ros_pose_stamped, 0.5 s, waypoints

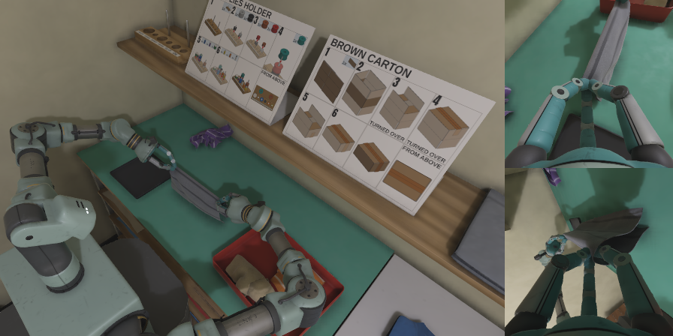R 528 110 119, 4 88 -47, -74 -29 -60, 0, tips 0 -4 148, 9 7 148, -6 4 148. L 499 374 120, 42 -72 -55, -71 -64 31, 0, tips 0 5 147, 6 -2 148, -7 -8 148. Base. Camera 47 -437 1043, 53 46 -71, 70 -71 6
right_pose: {position: {x: 0.5282, y: 0.1104, z: 0.1188}, orientation: {x: -0.780, y: 0.358, z: 0.193, w: 0.476}}
right_gripper: {position: 0.0000}
right_thumb: {thumb_x: 0.0000, thumb_y: -0.0037, thumb_z: 0.1476}
right_index: {index_x: 0.0093, index_y: 0.0072, index_z: 0.1484}
right_middle: {middle_x: -0.0060, middle_y: 0.0043, middle_z: 0.1481}
left_pose: {position: {x: 0.4988, y: 0.3735, z: 0.1201}, orientation: {x: 0.831, y: -0.292, z: 0.359, w: 0.310}}
left_gripper: {position: 0.0000}
left_thumb: {thumb_x: 0.0000, thumb_y: 0.0054, thumb_z: 0.1471}
left_index: {index_x: 0.0056, index_y: -0.0025, index_z: 0.1478}
left_middle: {middle_x: -0.0066, middle_y: -0.0081, middle_z: 0.1484}
base: {forward: 0.0000, left: 0.0000, turn_left: 0.000}

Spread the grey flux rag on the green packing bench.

right_pose: {position: {x: 0.4880, y: 0.1063, z: 0.0984}, orientation: {x: -0.846, y: 0.241, z: 0.097, w: 0.466}}
right_gripper: {position: 0.0414}
right_thumb: {thumb_x: 0.0000, thumb_y: 0.0253, thumb_z: 0.1269}
right_index: {index_x: -0.0264, index_y: -0.0153, index_z: 0.1164}
right_middle: {middle_x: 0.0267, middle_y: -0.0152, middle_z: 0.1164}
left_pose: {position: {x: 0.4579, y: 0.3698, z: 0.1002}, orientation: {x: 0.811, y: -0.366, z: 0.377, w: 0.257}}
left_gripper: {position: 0.0420}
left_thumb: {thumb_x: 0.0000, thumb_y: -0.0225, thumb_z: 0.1271}
left_index: {index_x: -0.0282, index_y: 0.0165, index_z: 0.1160}
left_middle: {middle_x: 0.0275, middle_y: 0.0163, middle_z: 0.1164}
